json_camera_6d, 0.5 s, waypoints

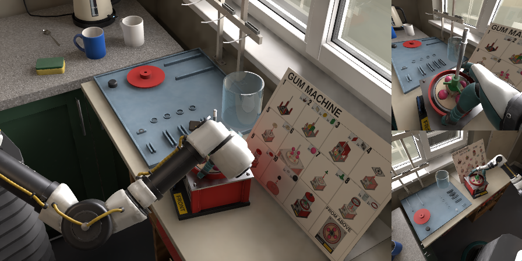R 49 67 1198, -37 44 82, 53 -62 57, 96, tips 16 -23 117, 24 125 113, 4 117 121, -13 112 119, -28 108 100. Base. Camera 969, 0 -75 -66
{"arm": {"position": [0.049, 0.067, 1.198], "rotation": [-0.760, -0.650, 0.003, 0.534, -0.623, 0.572], "gripper": 0.096, "thumb": [0.016, -0.023, 0.117], "index": [0.024, 0.125, 0.113], "middle": [0.004, 0.117, 0.121], "ring": [-0.013, 0.112, 0.119], "little": [-0.028, 0.108, 0.100]}, "base": [0.000, 0.000, 0.000]}

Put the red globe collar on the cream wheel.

{"arm": {"position": [0.049, 0.067, 1.198], "rotation": [-0.760, -0.650, 0.003, 0.534, -0.623, 0.572], "gripper": 0.096, "thumb": [0.015, -0.032, 0.110], "index": [0.023, 0.132, 0.107], "middle": [0.004, 0.127, 0.112], "ring": [-0.013, 0.123, 0.111], "little": [-0.029, 0.118, 0.090]}, "base": [0.000, 0.000, 0.000]}
